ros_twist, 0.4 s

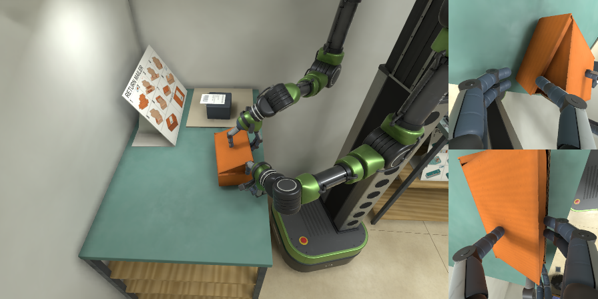R 496 -3 957, 20 -2 -98, -97 9 -20, 64, tips 0 -40 145, 12 40 147, -12 40 146. L 494 141 923, 11 -52 -84, 22 -81 53, 40, tips 0 29 146, 12 -28 146, -12 -28 147. Base. Camera 673 651 1646, -11 -68 -73, -98 18 -2

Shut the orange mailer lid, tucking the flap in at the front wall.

right_twist: {linear: {x: 0.003, y: 0.000, z: -0.008}, angular: {x: 0.02, y: 0.18, z: 0.00}}
right_gripper: {position: 0.047}
right_thumb: {thumb_x: 0.000, thumb_y: 0.000, thumb_z: 0.000}
right_index: {index_x: 0.000, index_y: 0.000, index_z: 0.000}
right_middle: {middle_x: 0.000, middle_y: -0.003, middle_z: -0.001}
left_twist: {linear: {x: 0.000, y: 0.000, z: 0.000}, angular: {x: 0.00, y: 0.00, z: 0.00}}
left_gripper: {position: 0.025}
left_thumb: {thumb_x: 0.000, thumb_y: -0.003, thumb_z: 0.002}
left_index: {index_x: 0.000, index_y: 0.000, index_z: 0.000}
left_middle: {middle_x: 0.000, middle_y: 0.000, middle_z: 0.000}
cmd_vel: {linear: {x: 0.000, y: 0.000}, angular: {z: 0.000}}
